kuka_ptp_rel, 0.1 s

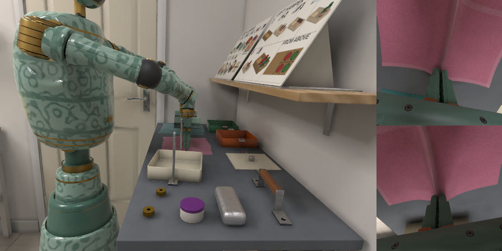R joints 79 -8 -104 59 109 -104 8, 469 21 34, 2 -26 -97, 100 10 0, 2. L joints 80 47 -103 99 99 -81 -6, 449 247 31, 0 0 -100, -100 -9 0, 3. Torso joints 395. Base. Camera 511 -920 335, -4 97 -22, 100 5 4

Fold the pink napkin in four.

R: PTP_REL {A1 2.06, A2 0.96, A3 0.45, A4 3.03, A5 2.40, A6 -1.82, A7 2.48}
R: GRIP(5.3)
L: PTP_REL {A1 1.92, A2 0.98, A3 0.21, A4 2.20, A5 1.93, A6 -1.99, A7 1.44}
L: GRIP(0.0)
